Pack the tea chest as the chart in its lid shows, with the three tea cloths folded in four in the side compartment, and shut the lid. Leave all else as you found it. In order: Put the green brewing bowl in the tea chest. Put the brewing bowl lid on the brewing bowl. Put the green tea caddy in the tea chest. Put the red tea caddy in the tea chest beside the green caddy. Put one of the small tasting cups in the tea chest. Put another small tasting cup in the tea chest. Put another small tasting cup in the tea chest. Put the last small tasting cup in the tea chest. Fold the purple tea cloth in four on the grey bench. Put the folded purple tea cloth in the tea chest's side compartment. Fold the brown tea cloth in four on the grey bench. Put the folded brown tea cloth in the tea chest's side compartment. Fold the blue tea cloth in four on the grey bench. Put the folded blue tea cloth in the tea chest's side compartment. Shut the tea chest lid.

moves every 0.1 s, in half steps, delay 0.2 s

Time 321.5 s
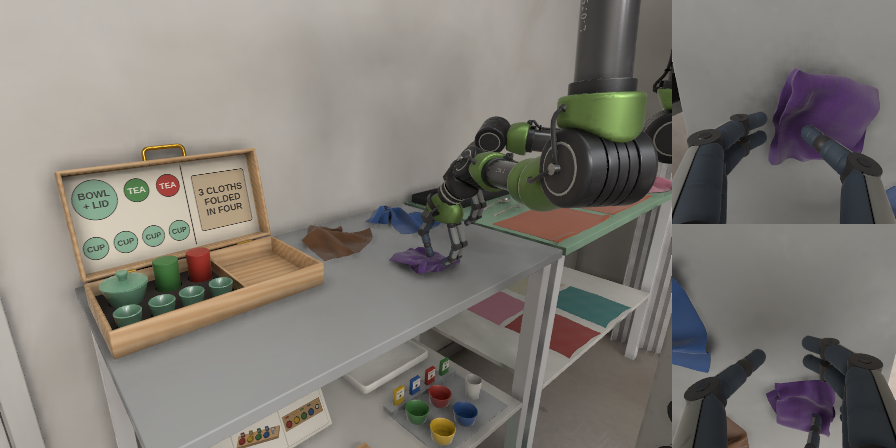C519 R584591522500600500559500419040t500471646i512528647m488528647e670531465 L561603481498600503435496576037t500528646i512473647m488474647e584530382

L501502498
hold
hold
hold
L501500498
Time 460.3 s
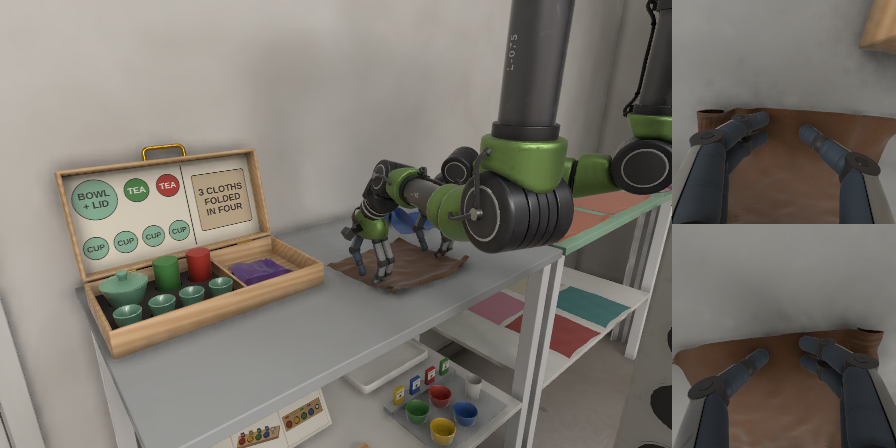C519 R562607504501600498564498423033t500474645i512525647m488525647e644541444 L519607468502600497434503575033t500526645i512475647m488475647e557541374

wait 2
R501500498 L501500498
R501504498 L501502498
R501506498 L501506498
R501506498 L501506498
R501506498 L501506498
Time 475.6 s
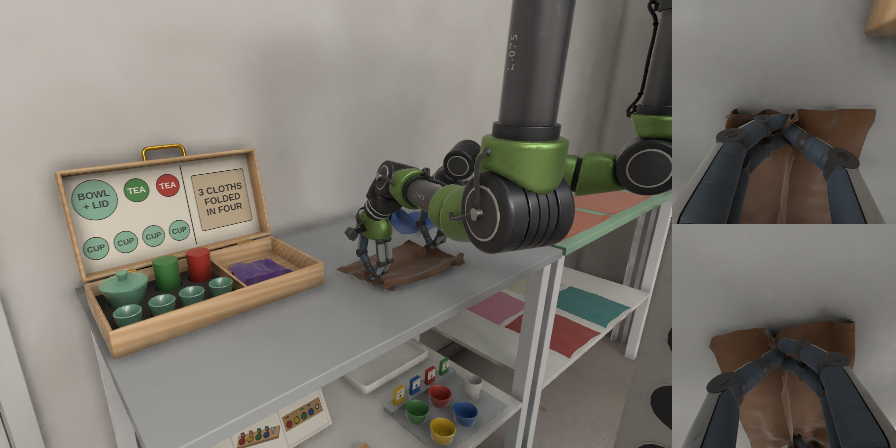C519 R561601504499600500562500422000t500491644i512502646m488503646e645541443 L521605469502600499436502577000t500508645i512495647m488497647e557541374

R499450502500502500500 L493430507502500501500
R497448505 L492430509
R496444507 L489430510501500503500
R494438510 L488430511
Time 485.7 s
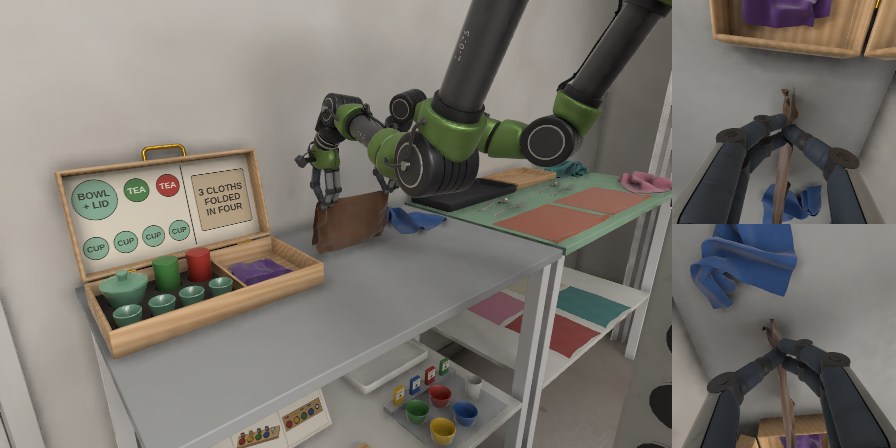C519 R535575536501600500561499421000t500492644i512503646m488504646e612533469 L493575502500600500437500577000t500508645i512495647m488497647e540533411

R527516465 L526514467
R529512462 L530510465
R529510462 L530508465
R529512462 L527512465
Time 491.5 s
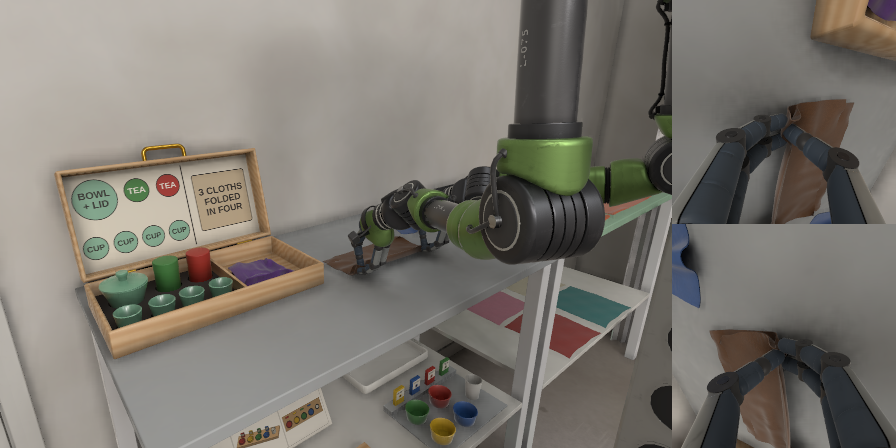C519 R559605507477593529557537427000t500492644i512503646m488504646e656540438 L515605474477593529441463571000t500508645i512495647m488497647e559540363

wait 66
Rt500521489i500485492m500483491 L501498498t500477487i500517491m500519490
Rt500513493i500493495m500491494 Lt500486492i500509494m500510494
R501496498t500497499i500508500m500506499 L501496498t500502498i500494499m500493499
Rt500486501i500516501m500517500 Lt500514500i500484500m500481500
Rt500483502i500520501m500518500 L501496498t500517501i500482501m500481500
R501496498t500485502m500515501 L501496498i500485501m500483501
Rt500493501i500508500m500507500 Lt500507500i500493500m500492500
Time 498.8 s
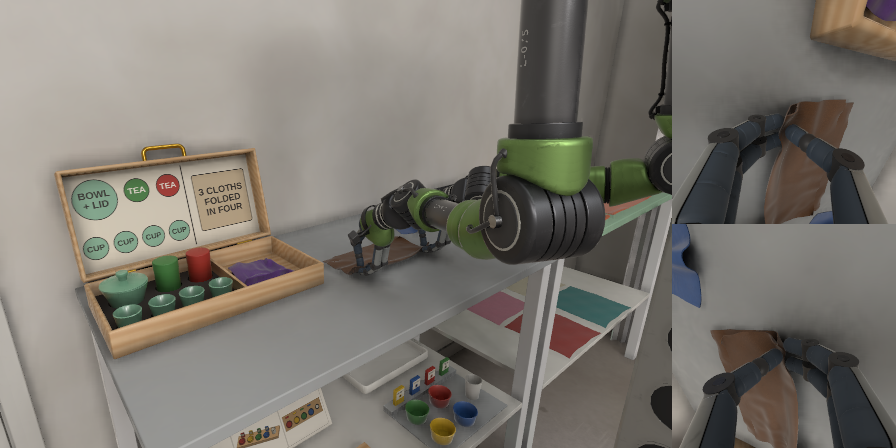C519 R559605507477593529557537427009t500486644i512512646m488512646e656540438 L515605474477593529441463571009t500514644i512487646m488488646e559540363

Rt500498500 Lt500501500i500498500m500497500
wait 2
R504490498498502499500t500494500i500506500m500507500 L504490498498500499500t500506500i500494500m500494500
R504482498497502498500 L504482498497500498500
R505476496493500496500 L505476496495500497500
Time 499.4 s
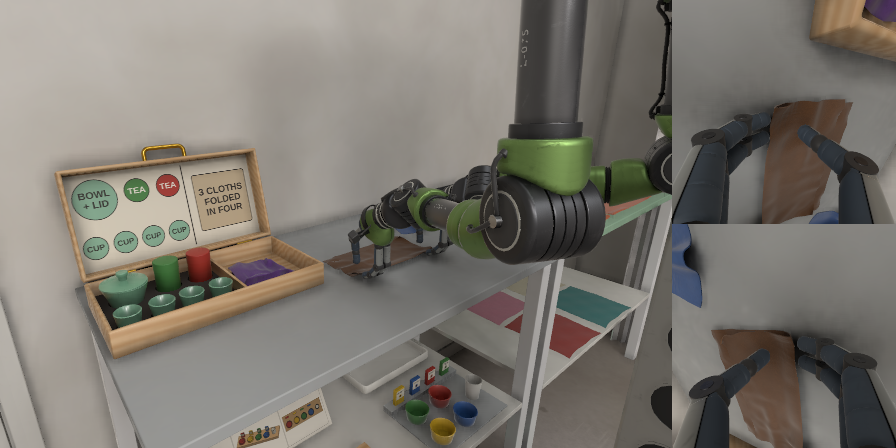C519 R559605507477593529557537427030t500476645i512523646m488523646e656540438 L515605474477593529441463571029t500524645i512477647m488477646e559540363

R503474495493500496500 L503474495493500496500
R502474497494500494500 L503474495494500494500
R502474497494500494500 L504474498494500494500
L504482498
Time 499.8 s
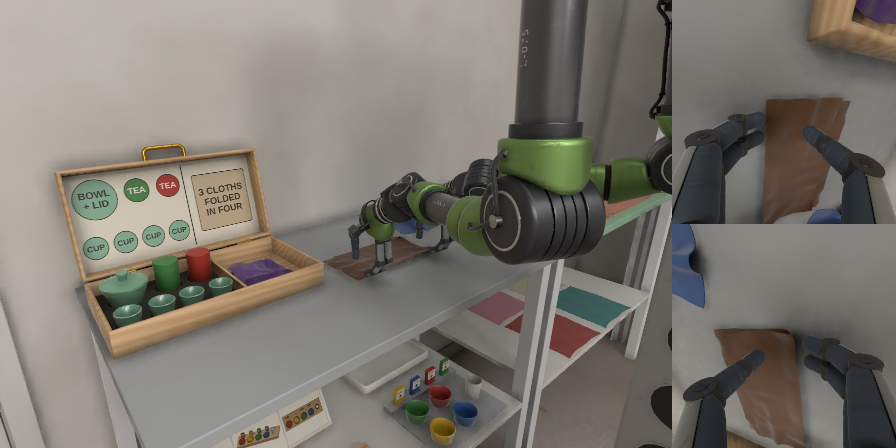C519 R559601506479594526557534425042t500470645i512529646m488529646e656540438 L516601473478594527440466572041t500530645i512471647m488471647e559540363

L501490498497500498500
L501496498
hold
hold
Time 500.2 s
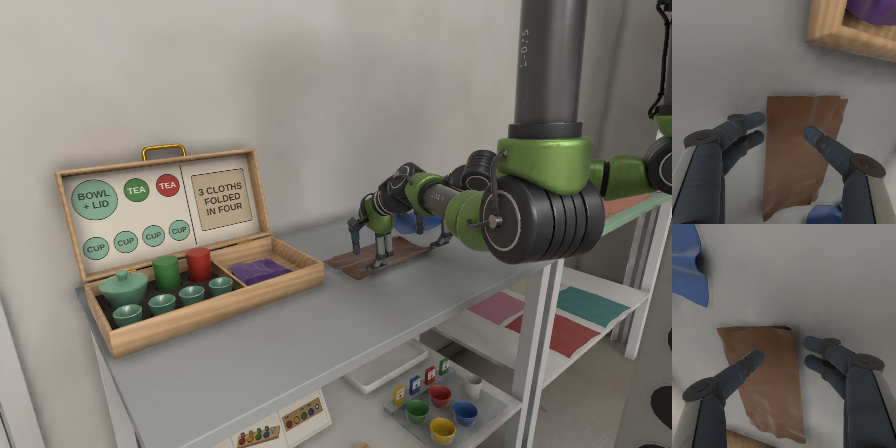C519 R559599506481595524558531424042t500470645i512529646m488529646e655540438 L516599473481595525439469573041t500530645i512471647m488471647e559540364

R509488504496504500500 L505492503499488494500
R519480512491508496500 L507486507497476491500
R525472516489510495500 L510482514496466488500
R528470520487512494500 L512482515495462485500
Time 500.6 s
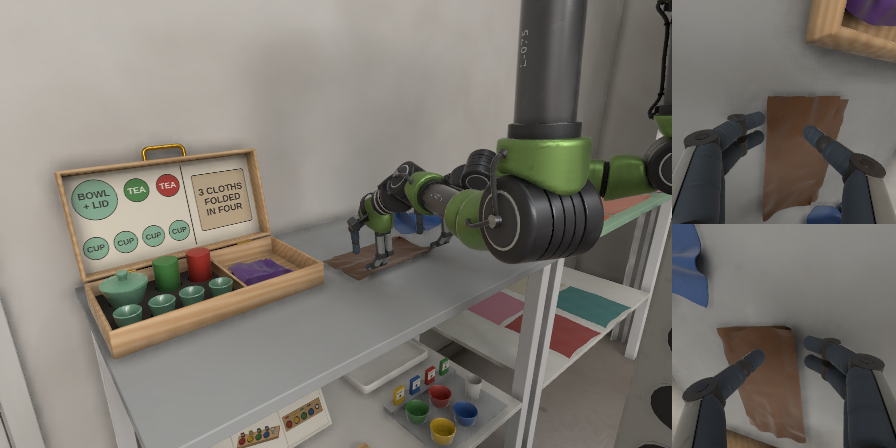C519 R560598507481595524557530424042t500470645i512529646m488530646e655540438 L516598473481595523437470571041t500530645i512471647m488471647e559540365

R528470520488512492500 L512482515494460484500
R528470520488512492500 L512480515495458482500
R529472521488512492500 L512480515494458484500
R529474521487512494500 L511482512494460484500
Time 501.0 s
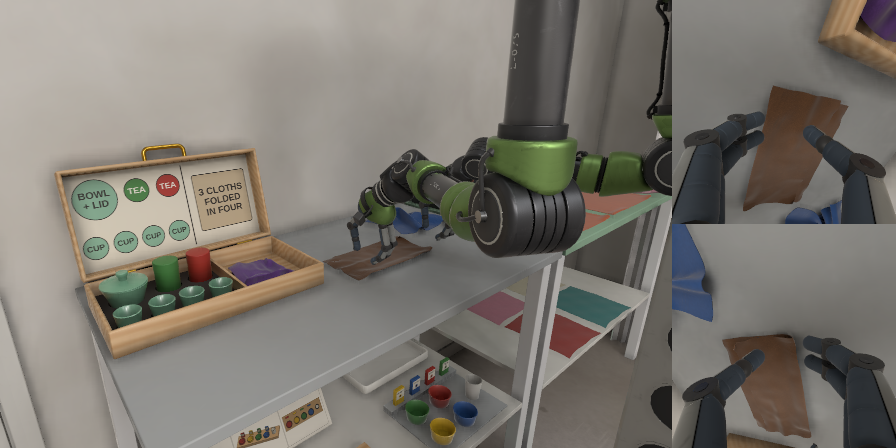C519 R564594510486597518553523418042t500470645i512529646m488530646e653540438 L518596476485597517421478557041t500530645i512471647m488471647e557541372

R529478521487512494500 L514486516494460487500
R529482521490512494500 L514490519496460488500
R529486521493510496500 L514496523497458491500
R529488521495510497500 L514502523498458492500
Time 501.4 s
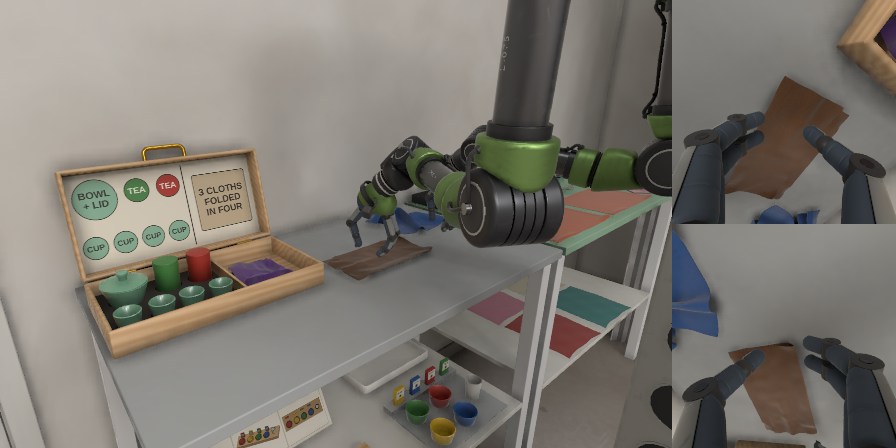C519 R568590513489599512548516414042t500470645i512529646m488530646e651540438 L520593478490599512410486541041t500530645i512471647m488471647e556541379

R529490521495508497500 L514504526497456493500
R530492524495508497500 L516504527497456493500
R530494524495508497500 L516504527497456493500
R532494525496510495500 L517506525497456493500
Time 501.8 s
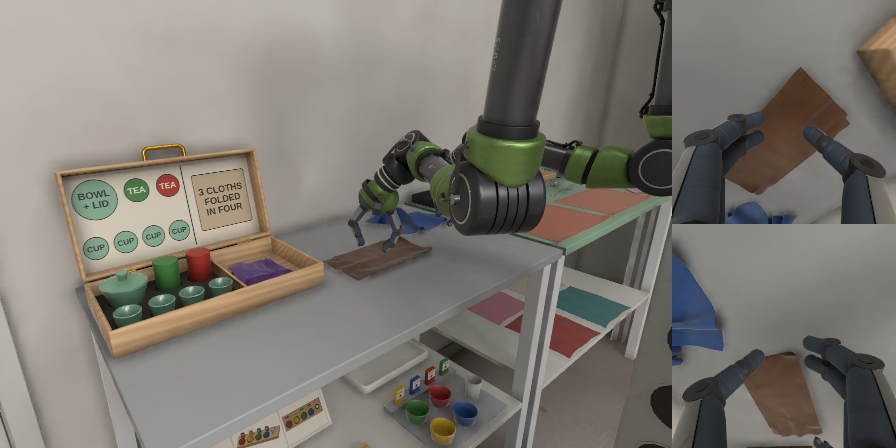C519 R573588516492599509544512411042t500470645i512529646m488530646e650540439 L522593482492599509402491519041t500530645i512471647m488471647e555540388

R530494524496510495500 L515506524497458493500
R531494522495510497500 L515506524497458493500
R531496522495508497500 L514504526499458494500
R530496524495508497500 L514504526499458494500
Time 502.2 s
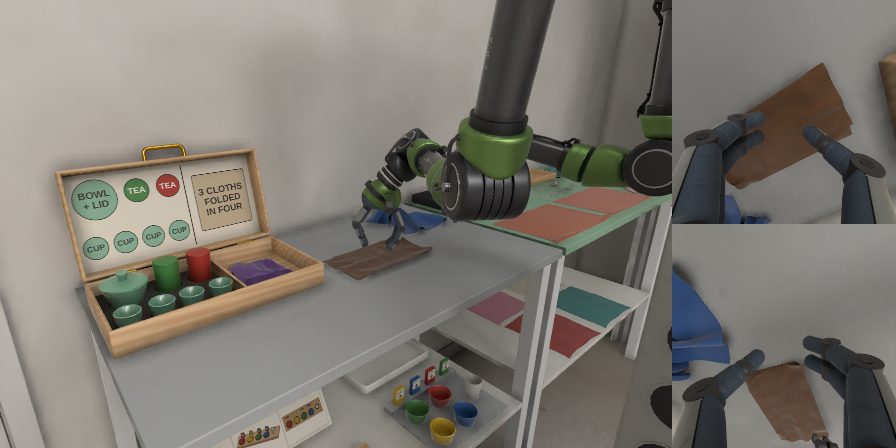C519 R578588521495600507540508409042t500470645i512529646m488530646e648541439 L525595486494600505400494494041t500530645i512471647m488471647e554538398

R532496525496508495500 L514504526499456494500
R530494524495508497500 L514506526497456493500
R530494524495508497500 L515506524497456493500
R531494522495510497500 L515506524497456493500
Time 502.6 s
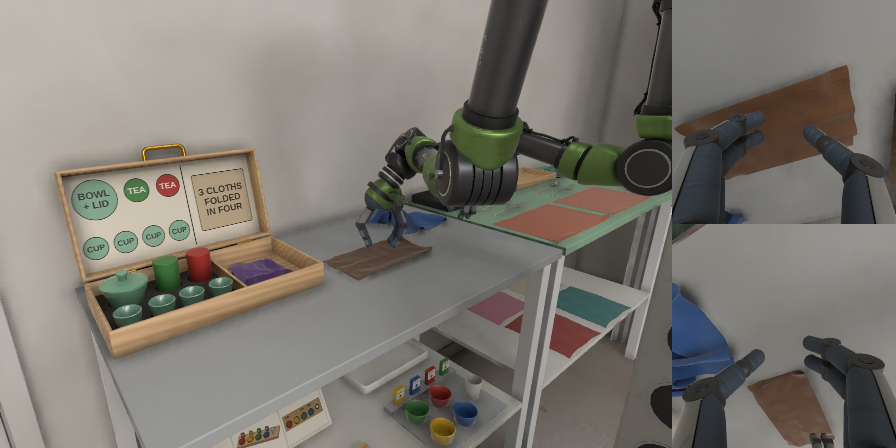C519 R583587525497600504535505407042t500470645i512529646m488530646e646541440 L527596490496600504404497471041t500530645i512471647m488471647e553536407

R531496522496510495500 L515506524498456492500
R529496521498508496500 L514504523497460493500
R521496516 L511502516499472494500
R512496508498504499500 L506500509499484497500
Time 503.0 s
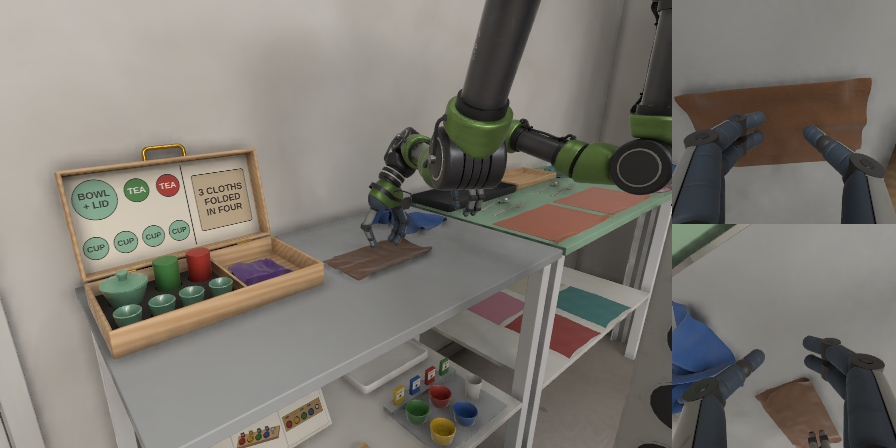C519 R588587529499600501531501405042t500470645i512529646m488530646e645541442 L529597495499600502414500448041t500530645i512471647m488471647e552532417

hold
hold
hold
hold
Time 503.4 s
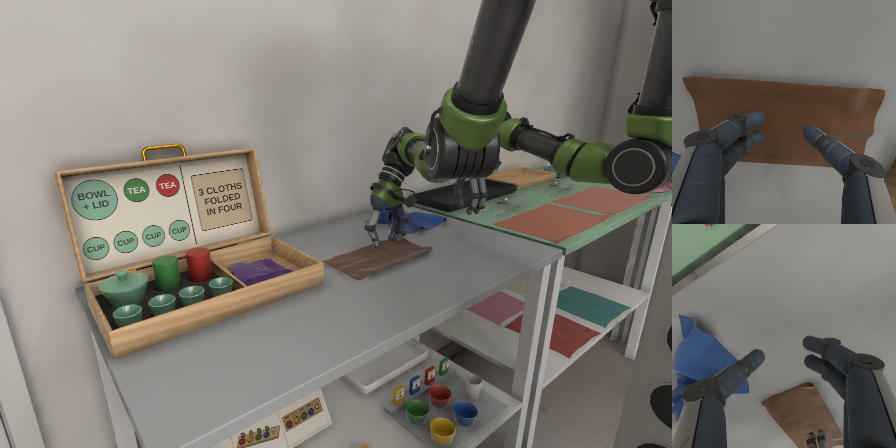C519 R590586531500600500528500404042t500470645i512529646m488530646e644541443 L531597497501600501422501438041t500530645i512471647m488471647e552529422

hold
hold
R498500499 L498500499
hold
hold
R499498497
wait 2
L500510496
L504520493500498500500
L505530492500496500500
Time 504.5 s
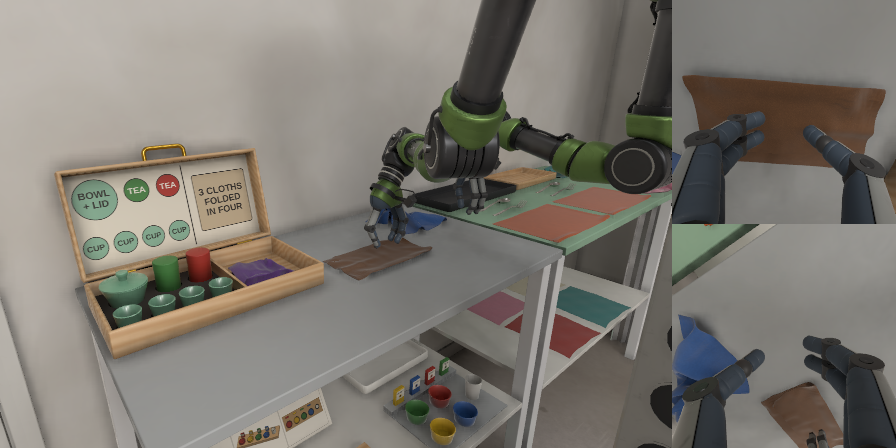C519 R590586531500600500528500404042t500470645i512529646m488530646e644541443 L531598497501600501422502438041t500530645i512471647m488471647e552529422

L507532493
L506532494500496500500
L506530494
L503522495
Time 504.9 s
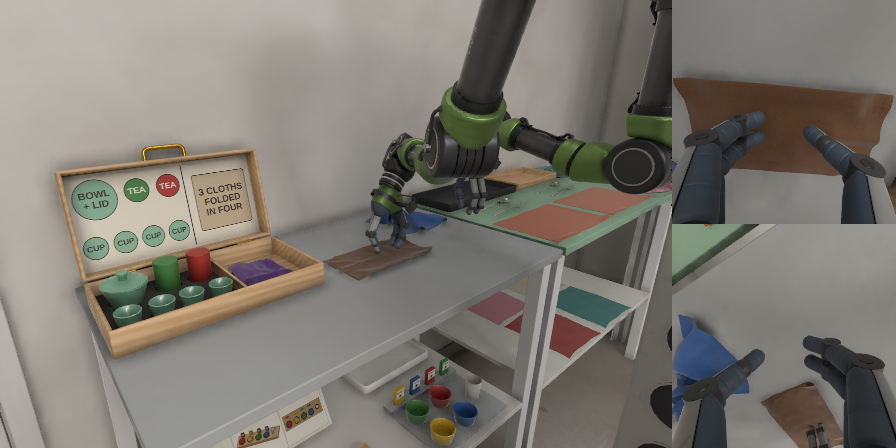C519 R590586531500600500528500404042t500470645i512529646m488530646e644541443 L531602496501600501423501437041t500530645i512471647m488471647e552529423

hold
hold
hold
hold
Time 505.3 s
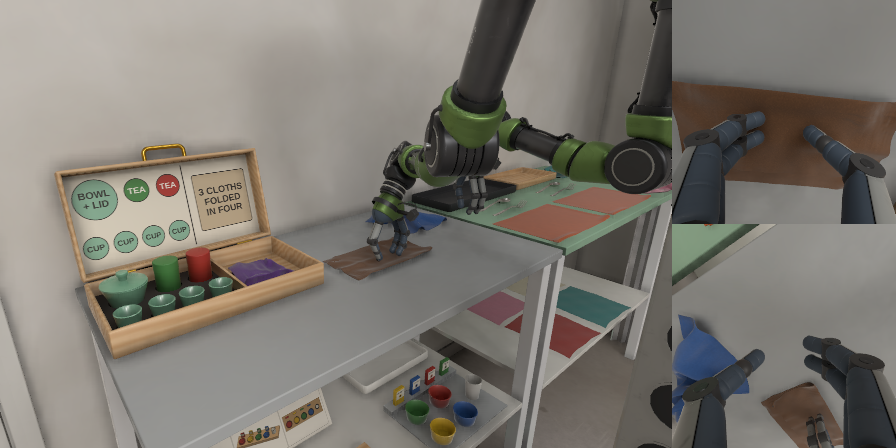C519 R590586531500600500528500404042t500470645i512529646m488530646e644541443 L532606496501600501423501436041t500530645i512471647m488471647e552528423

L501500498
L501502498
L501504498
L499504497
L499504497
L499504497
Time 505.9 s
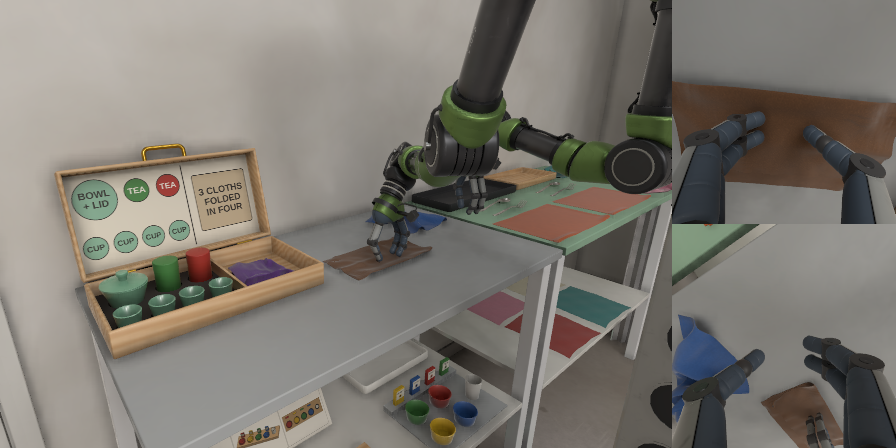C519 R590586531500600500528500404042t500470645i512529646m488530646e644541443 L532606496501600501423501436041t500530645i512471647m488471647e552528423

L499506497
hold
L501504498
hold
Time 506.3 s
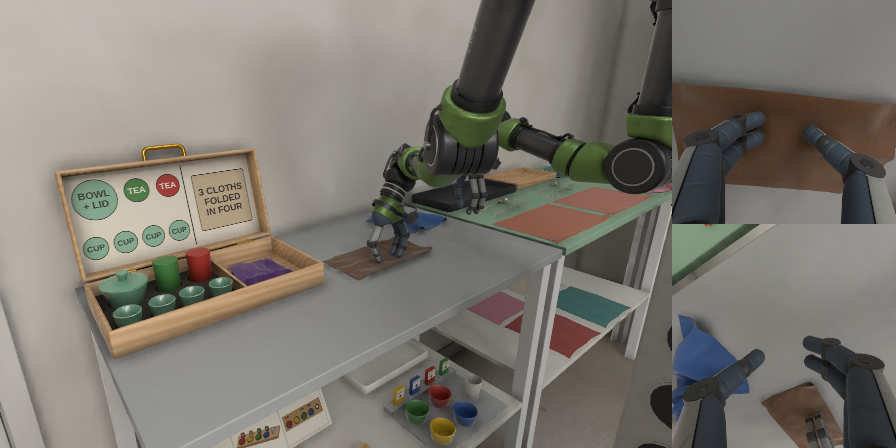C519 R590586531500600500528500404042t500470645i512529646m488530646e644541443 L532607496501600501423501436041t500530645i512471647m488471647e552528424

Lt500501501
hold
hold
Lt500495500i500505500m500505500
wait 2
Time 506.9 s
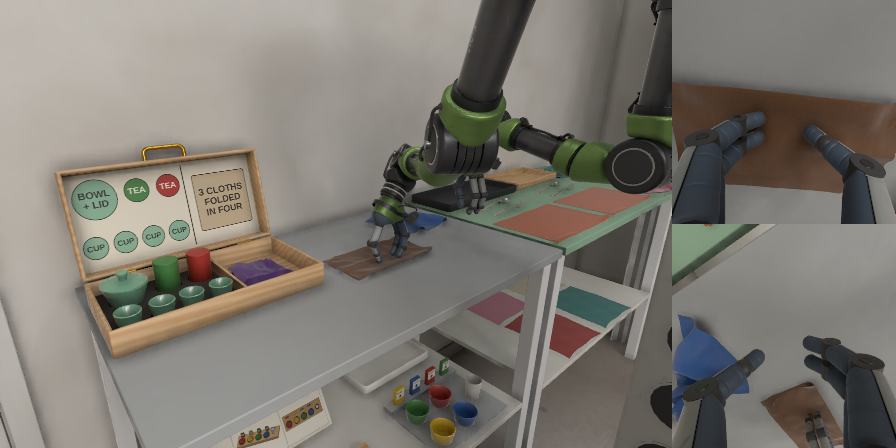C519 R590586531500600500528500404042t500470645i512529646m488530646e644541443 L532607496501600501423501436042t500530645i512471647m488471646e552528424

L500504496t500495500i500505500m500505500
Lt500495500i500505500m500505500
Li500505500
Lt500496500i500505500m500505500
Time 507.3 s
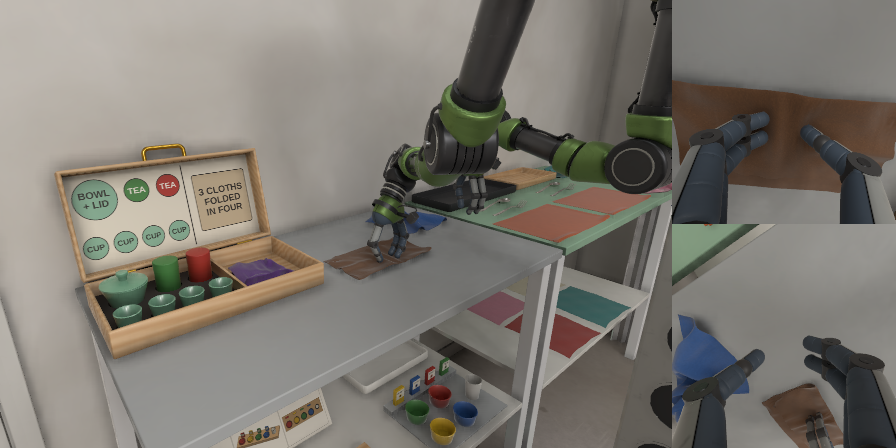C519 R590586531500600500528500404042t500470645i512529646m488530646e644541443 L532607496501600501423501436033t500526645i512476646m488476646e552528424

Lt500496500i500505500m500505500
Lt500496500i500505500m500505500
Lt500496500i500505500m500505500
Lt500496500i500505500m500505500
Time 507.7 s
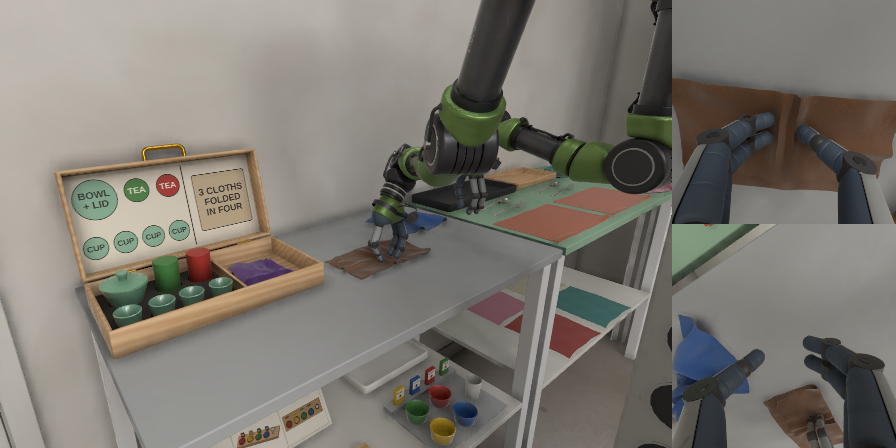C519 R590586531500600500528500404042t500470645i512529646m488530646e644541443 L532607496501600501423501436022t500522645i512482647m488481647e552528424

L500502496t500496500i500505500m500505500
Lt500496501i500505500m500505500
L500504496t500496501i500505500m500505500
Lt500496501i500505500m500506500
